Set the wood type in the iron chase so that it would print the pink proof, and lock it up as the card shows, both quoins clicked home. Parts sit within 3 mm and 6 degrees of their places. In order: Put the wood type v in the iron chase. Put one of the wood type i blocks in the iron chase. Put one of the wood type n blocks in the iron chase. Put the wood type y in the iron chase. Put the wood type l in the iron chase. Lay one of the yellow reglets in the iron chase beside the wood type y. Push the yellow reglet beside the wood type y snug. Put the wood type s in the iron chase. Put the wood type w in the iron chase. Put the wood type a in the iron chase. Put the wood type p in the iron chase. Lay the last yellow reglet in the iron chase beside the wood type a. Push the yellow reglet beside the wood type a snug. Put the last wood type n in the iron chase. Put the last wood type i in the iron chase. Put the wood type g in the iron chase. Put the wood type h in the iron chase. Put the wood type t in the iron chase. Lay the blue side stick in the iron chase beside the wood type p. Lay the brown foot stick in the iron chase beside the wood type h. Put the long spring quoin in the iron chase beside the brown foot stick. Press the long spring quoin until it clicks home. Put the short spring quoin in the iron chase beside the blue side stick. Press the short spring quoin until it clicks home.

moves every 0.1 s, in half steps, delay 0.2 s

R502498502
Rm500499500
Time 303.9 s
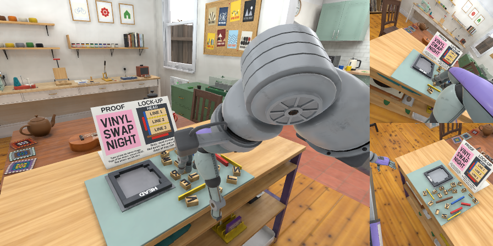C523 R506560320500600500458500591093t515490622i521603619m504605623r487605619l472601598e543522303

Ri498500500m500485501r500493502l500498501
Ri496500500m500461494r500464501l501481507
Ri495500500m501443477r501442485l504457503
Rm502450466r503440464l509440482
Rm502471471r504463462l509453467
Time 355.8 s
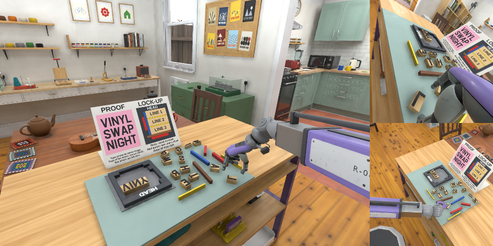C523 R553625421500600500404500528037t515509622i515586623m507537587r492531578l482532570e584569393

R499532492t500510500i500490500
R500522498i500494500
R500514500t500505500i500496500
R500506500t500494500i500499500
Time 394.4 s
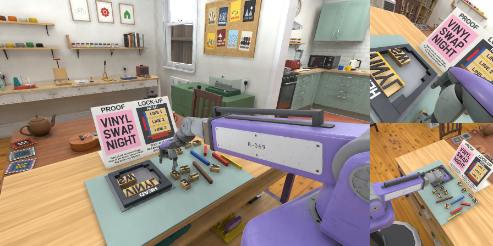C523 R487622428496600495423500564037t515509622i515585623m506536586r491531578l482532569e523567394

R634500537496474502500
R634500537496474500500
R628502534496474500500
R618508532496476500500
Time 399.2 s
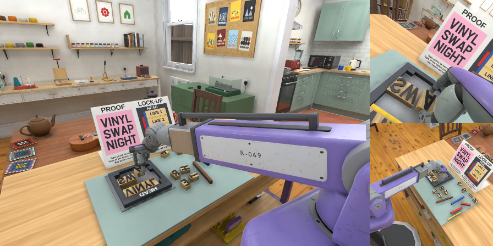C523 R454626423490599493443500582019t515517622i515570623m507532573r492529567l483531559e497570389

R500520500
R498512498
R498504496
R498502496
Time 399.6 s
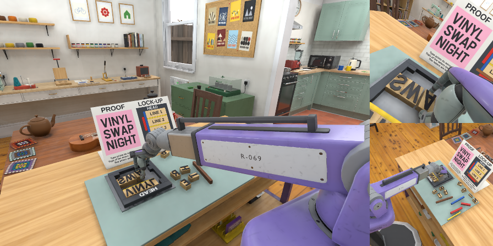C523 R453631424489599493443500582019t515517622i515570623m507532573r492529567l483531559e496575391

hold
R500498498
hold
hold
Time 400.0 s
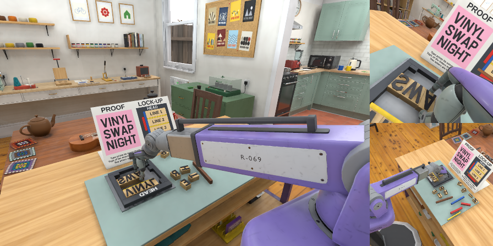C523 R453632423489599493443500582019t515517622i515570623m507532573r492529567l483531559e495576390

hold
Rt500504500i500497500
R502500500t500501500i500501500r500500499l501500500
Rt500499500r500500499l501500500
Rt500499500r499500500l500500501
Rt500498500i500501500r499500500l500500501
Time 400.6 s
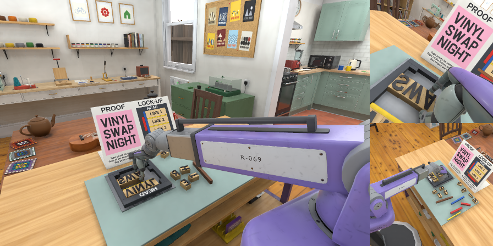C523 R453632423489599493443500582020t515517622i515571623m507532573r492529567l483531559e495576390

Rr500500499
Rt500495500i500505500m500500501r501500500
R502490498t500499500m500501503r500501503l500500502
R504472498t500497500i500508500m500500506
R513456511500510500500t500495500i500509500m500503509r500501503l500500506
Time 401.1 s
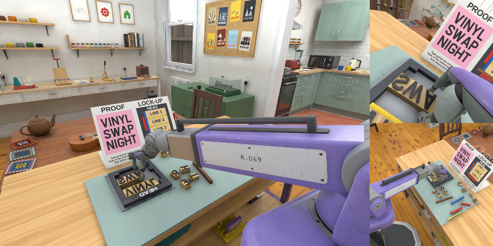C523 R453632423489599493443500582026t515513622i515574623m507532573r492529568l483531559e495576390

R531450544500534496500t500494500i500508500r500501503
R549458577502558494500t500497500m500502506r500501503
R560476600505574492500t500500499i500502500m500501503r500501503l500500505
R567492609503580490500t500502500m500501504r500501503
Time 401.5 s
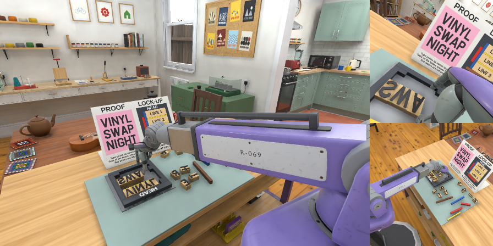C523 R457624428490599494456501590037t515508622i515584623m507535582r492530573l483531564e496570391

R569498615503582488500r500501503
R567502610501580488500l500501502
R560508600501574490500r500500501
R549510583501560490500l500501502
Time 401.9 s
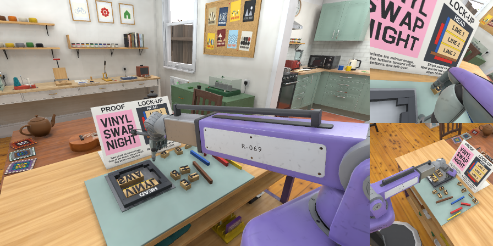C523 R470622450494600499509501600036t515509622i515585623m507536587r492532577l482531568e492567403

R536510560501544492500
R524506538500528496500
R515502517500514498500l500501501
hold
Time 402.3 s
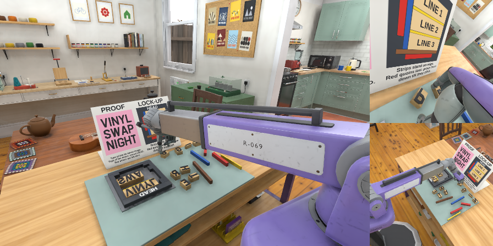C523 R478624465499600500545500589036t515510622i515585623m507536587r492532578l482532570e486569419

hold
hold
R492514505t500502499i500497500
R483530509t500505499i500493500
R486536507t500508500i500491500
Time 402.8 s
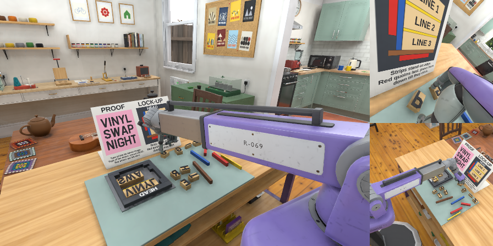C523 R479625467500600500549500587036t515510622i515585623m507536587r492532578l482532570e486570422

R496530502t500509500i500490500
R502520500t500507500i500494500
R502512500t500506500i500496500
R502506500t500495500i500499500
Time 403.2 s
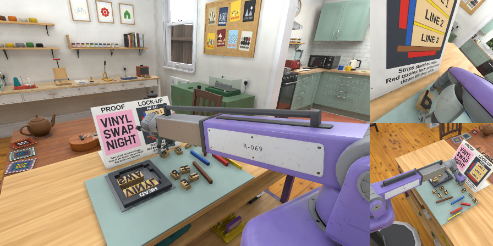C523 R477631468500600500549500587024t515517622i515576623m507536587r492532578l482532570e483575424

Rt501499499i501494499m500500498r500499498l501500498
R504500498t501501499i501492499m500498496r500499496l501499496
Rt500505499i500492499m500498496l502499496
Rt500506499m500498496r500499496l502499496
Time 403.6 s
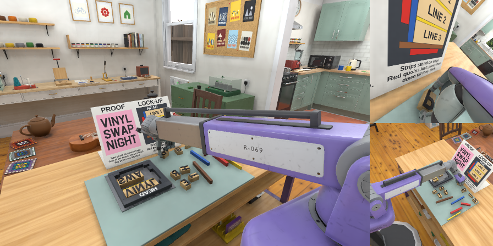C523 R477633468500600500549500587022t515517622i516573623m507536587r492531578l482532570e483577424

Rt500507499m500498496r500499496l501499496
R502494500m500498496r500499496l501499496
R502480500m500499496r500499496l501500497
R500462494500496500500m500499496r500499496l501500497
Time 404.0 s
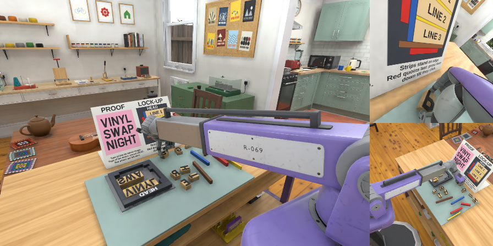C523 R477633468500600500549500587020t515517621i515570623m507533581r492530573l483531564e483577424

R492446471500478500500
R479442445500458500500m500500497r500499496
R469460416500436500500
R462482397500422500500
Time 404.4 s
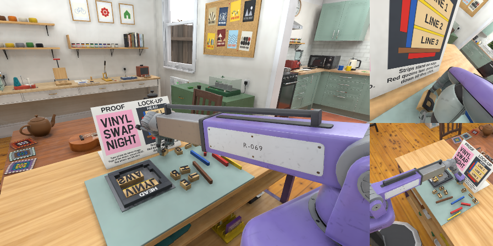C523 R476627466500600500544500590019t515517621i515570623m507532577r492529569l484530560e484572421

R459496389500416500500i501493499m500500498r499500498l500501500
R457502387500414502500
R462506397498422502500
R470510412498434502500
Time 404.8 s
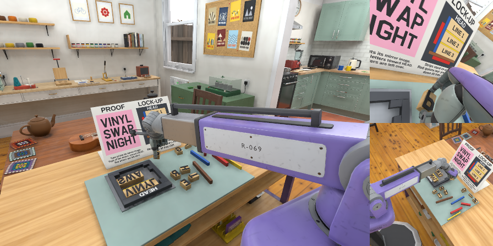C523 R468622447501600500495500600019t515517621i515570623m507532575r492528567l483531559e491567402

R478508436498450502500t500507499m500500499r500501498
R485506459498466502500
R493502480498482502500
hold
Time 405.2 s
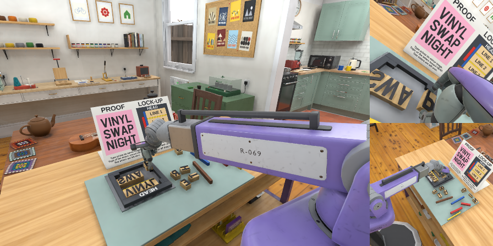C523 R461624429501600501450500586019t515517622i515570623m507532573r492529567l483531559e497568390

hold
hold
R498512502498500502500
R496524504498500504500
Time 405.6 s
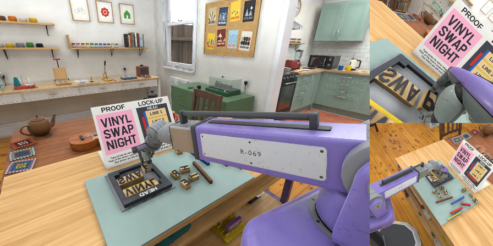C523 R460624427500600500443500582019t515517622i515570623m507532573r492529566l483531559e497568389

R498528504
R500524502
R500520500
R500514498
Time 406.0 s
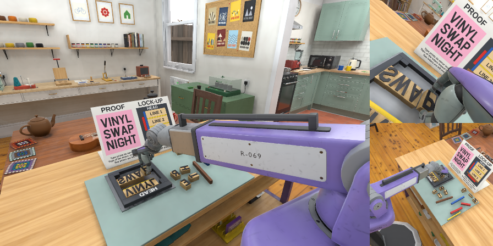C523 R459628427499600499443500582019t515517622i515570623m507532573r492529566l483531559e497572391

R498506496
R498500496
hold
hold
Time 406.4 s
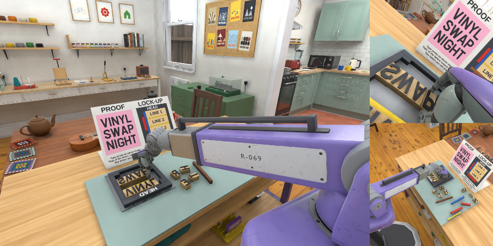C523 R459632427499600499443500582019t515517622i515570623m507532573r492529566l483531559e496575390

R500498498t500505500i501495500
R500500498t500502500i500498500r500500499
Rt500499500i500500499r500500501l500500499
Ri500501500r499500500l500500499
Rt501499500r500500499l500500501
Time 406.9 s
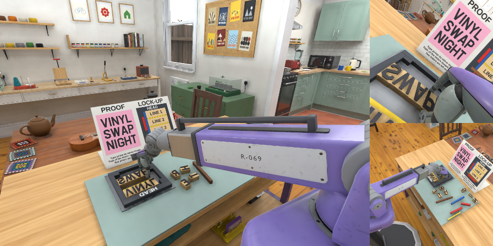C523 R458632426499600499443500582019t514517622i515571623m507532572r492529566l483531559e496575390

Rt501499500i500501500r500500499l500500501
Rt501497500i500503500
R502496500t500497500
R504492498t500499500i500505500m500500504r500500503l501500504
R506484496t500501500i500505500m500500507r500500505l500500504
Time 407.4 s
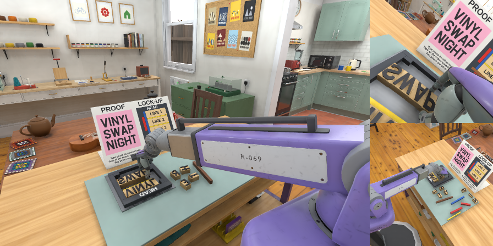C523 R458632426499600499443500582023t515515622i515573623m507532572r492529566l482531558e496575390

R504476496m499502510r500500506l500501509
R502474498i500503500m499503509r500500505l500501505
R502484500m499503507r500501503l500501504
Rm500501503r500501503l500501502
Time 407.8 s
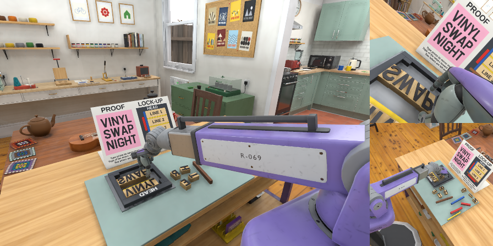C523 R459629426499600499443500582026t515514622i515579623m507533579r492529572l482531563e497573390

Rm500501502l500501502
Rm500501501r499501502l500501502
Ri500498500r499501502l500500503
R514484503500496500500t500503500i500494500m500501501l500500503
R532466508500488500500t500507500i500491500
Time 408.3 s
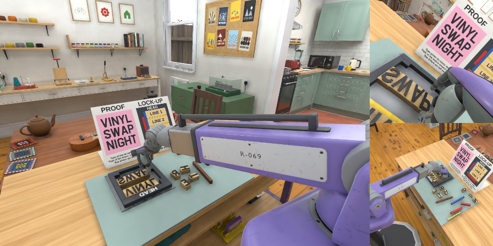C523 R459628426499600499443500582028t515514622i515581623m506535586r492530577l482533568e497571390

R567464518500472500500t500510500i499489500
R603480527500454500500t500509500i500490500
R626492534500444500500i500491499
R634496539500440500500t500505500i500496499
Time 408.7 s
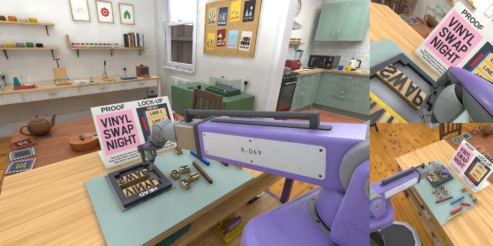C523 R465623428499600499436500577018t515520622i515572623m506536587r491531579l482532570e504567392

R638498539500438500500t500504500i500497500
R638500539500438500500i500501500
R638500539500438500500t500504500
R640500539500438498500t500502500
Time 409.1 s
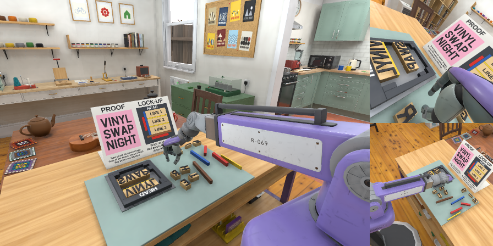C523 R491622435500600499411500545007t515528622i516564622m506536587r491531579l482532570e530566405

R640500539498438498500t500505499i500496500m500499499r500500498l501500499
R636500539498438498500t500501500i500498500m500500499r500500499l500500501
R636500539498438498500t500502500i500497500l500500501
R638500539500438498500t500500501i500501500m500501501
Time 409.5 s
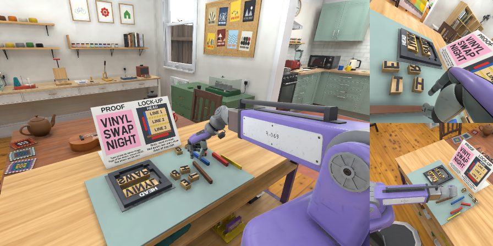C523 R518622442499600500400499503004t515531622i515564622m506536587r491531578l482532570e553567422

R628506536500442496500m500500501
R612512531498448496500i500501500
R589516524498460496500
R561514516498472496500
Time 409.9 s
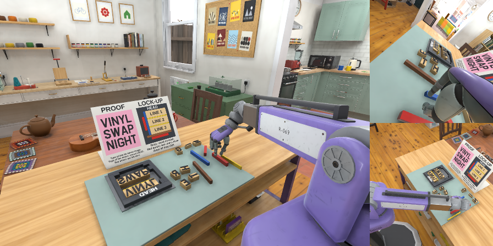C523 R545622450498600501408499462002t515532622i516563622m506536587r491531578l482532570e572568439

R536510508498484496500
hold
hold
R500498500
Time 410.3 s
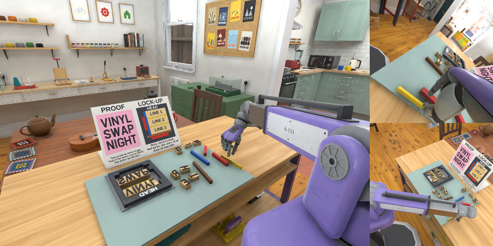C523 R559625454499600500418499443002t515532622i516563622m506536587r491531578l482532570e580570448

hold
R502502496
R507516486
R511528481
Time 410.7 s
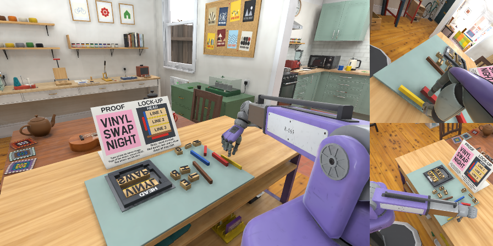C523 R559625454500600500418500443002t515532622i516563622m506536587r491531578l482532570e580570449

R509532487
R504530494
R502522500
R500512500
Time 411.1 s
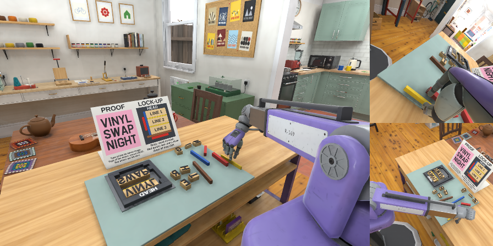C523 R560630451500600500418500443002t515532622i516563622m506536587r491531578l482532570e581574446

hold
R500500498
hold
hold
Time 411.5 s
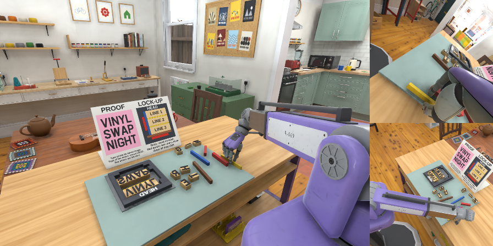C523 R560633452500600500418500443002t515532622i516563622m506536587r491531578l482532570e581577446

Rt500504500i499504501
R500500500t500506499i500501500
hold
R502500498t500505500i500498500
R502500498i500501500
Rt500503500i500501500
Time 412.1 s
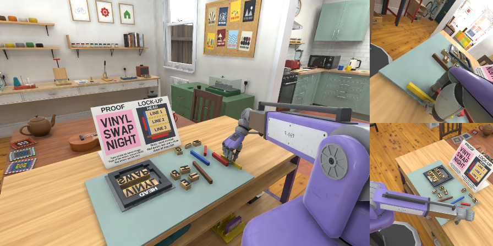C523 R560634452500600500418500443000t515537622i516564622m506536587r491531578l482532570e581577447

Rt500505500i500498500
Ri500498500
Ri500499500
Ri500498500
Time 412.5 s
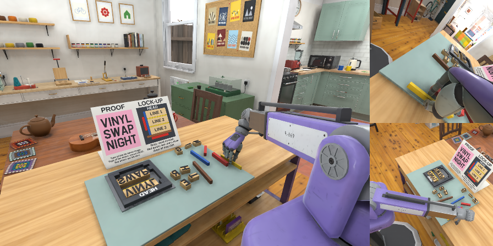C523 R561634452500600500418500443000t515540623i516563622m506537587r491531578l482532570e581577446

Ri501496499
Ri501495499
hold
Rt500504498i499507501
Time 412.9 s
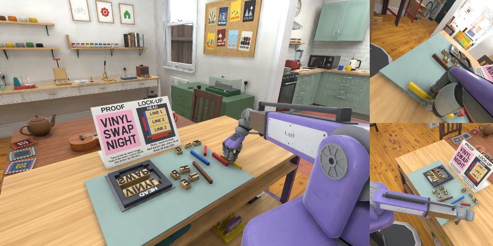C523 R561634452500600500418500443000t516540623i516560622m506537588r491531578l482532570e581577446

Rt500509496i499503500m500499497r500499498l501500499
Rt500511496i500499500m500498496r500499496l502499496
Rm500498496
Rt500507497m500498496r500499496l502499496
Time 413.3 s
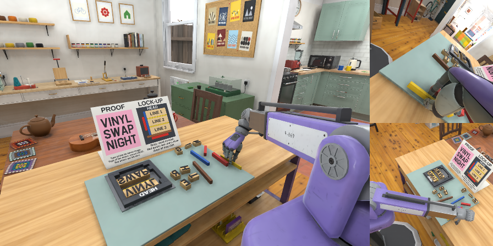C523 R561634452500600500418500443000t516542622i516563622m506537587r491531578l482532570e581577446

Rt500508497i501495499r500499496l501499496
Rt500509497m501498496r500499496l501499496
Rm501498496r500499496l501500497
Rr500499496l501500498
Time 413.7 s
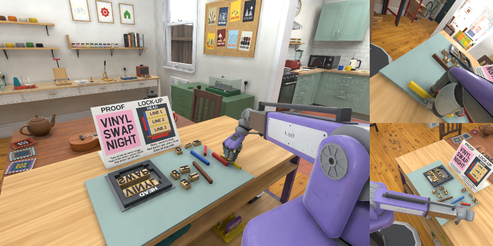C523 R561634452500600500418500443000t516544622i516562622m506537585r491530573l483530564e581577446

R500490498m500498496r500499496l500500498
R500470498r500499496
R484452495500506500500
R451442489500518500500
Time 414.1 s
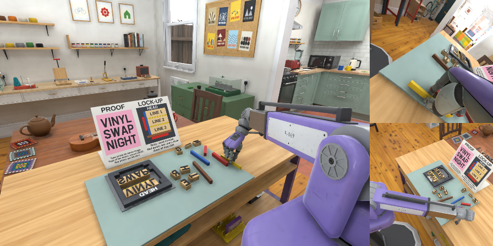C523 R561633451500600500418500443000t517544622i516562622m506537584r492529569l483530560e581577446

R413448482500532500500t499508497m500498496r500501497l501501500
R385470477500544500500
R370490472502550502500
R364498469502552502500i500494499m501499496r500500497
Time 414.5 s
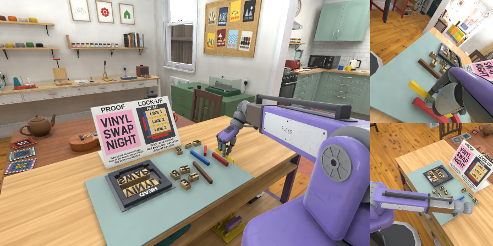C523 R549622449501600500410500456000t517545622i516562622m506537582r492529567l483531559e575568442

R366500471502552502500
R366500471500552502500
R368500472500552502500i501494499m500499496r500501498
R366498471502552502500
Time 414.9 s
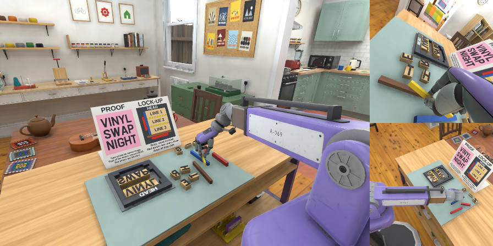C523 R521622444501600500400501490000t516544622i516562622m506537581r492529566l483531558e556567428

R366498471504552502500
R366498471502552502500
R364498471502552504500m500499497
R364498471502552504500
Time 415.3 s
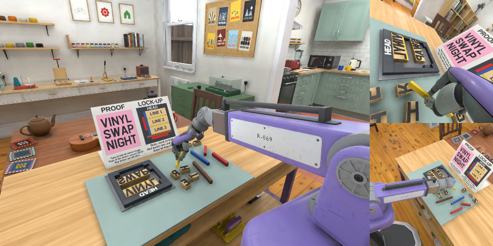C523 R494622438502600499403502526000t516544622i516562622m506536579r492529566l483531558e535566415

R366498471502552502500
R366500471502552502500m501498498
R369504474504550502500
R385512477504544502500
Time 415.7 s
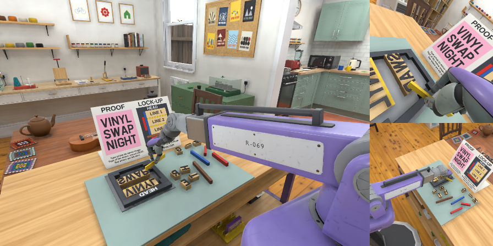C523 R467622432501600499419502559000t516544622i516562622m506536577r492529566l483531558e510567403

R407516480502536502500t500509497m500499497
R437514486502526502500
R462510492502516500500
R484504497
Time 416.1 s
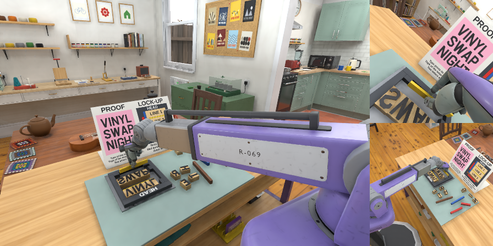C523 R445625428500600499439501579000t516544622i516562622m506535577r492529566l483531558e486569394

hold
hold
R504510498498500500500
R506524496
